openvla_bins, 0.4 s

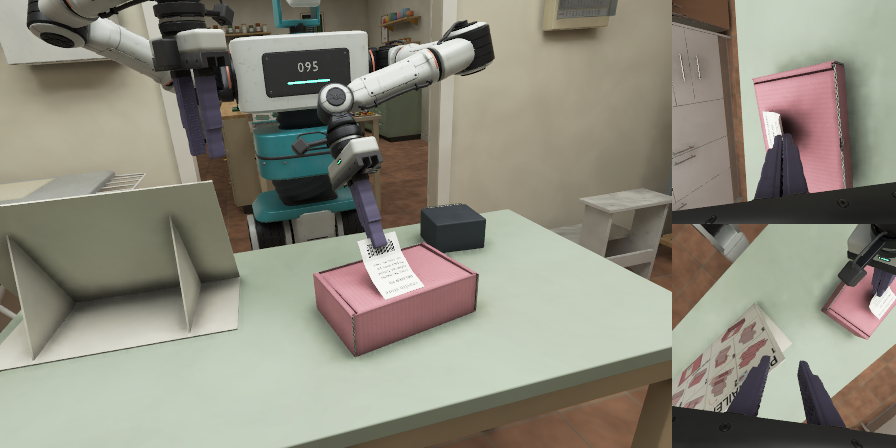R -206 -120 633, 7 92 38, 78 19 -60, 41. L 71 29 688, 29 95 -13, -32 23 92, 0. Base. Camera 1230, -7 -92 -38

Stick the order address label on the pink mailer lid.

128 128 128 128 128 128 81 127 145 142 128 130 129 48 128 128 128
